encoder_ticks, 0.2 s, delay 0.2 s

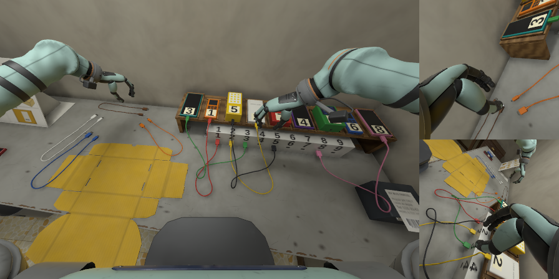R joints 72 83 -54 123 128 -67 0, 405 -177 219, 0 0 -100, 30 95 0, 30, tips 13 18 104, 20 60 105, 6 60 105. L joints 68 74 -53 83 116 -68 6, 587 329 188, -1 0 -100, -83 56 0, 30, tips 13 -18 104, 20 -60 105, 5 -60 105. Torso joints 267. Base. Head 0 48. Camera 122 0 535, 59 0 -81, 0 -100 0
2864,2992,1429,3446,3502,1291,2047,30,13,18,104,20,60,105,6,60,105,2821,2887,1443,2988,3364,1271,2120,30,13,-18,104,20,-60,105,5,-60,105,267,0,0,2048,2047,2595

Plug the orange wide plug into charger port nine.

2864,2993,1429,3447,3502,1292,2047,30,13,18,104,19,60,105,5,60,105,2731,2797,1468,2854,3370,1323,1910,30,13,-18,104,20,-61,105,5,-61,105,267,0,0,2048,2047,2595
